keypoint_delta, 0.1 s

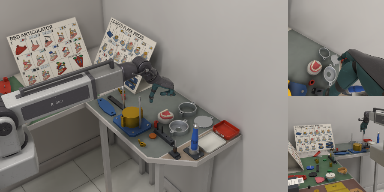R 75 1009 1426, -1 100 1, 92 0 40, 65, tips 15 -10 122, 16 104 118, 7 36 87, -9 32 78, -18 32 70. Base. Camera 2029, -1 57 82, 100 1 0

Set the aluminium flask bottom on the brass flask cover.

R530535493492500511510500486t500500500i500500500m500500500r500499499l500500500 B500500500
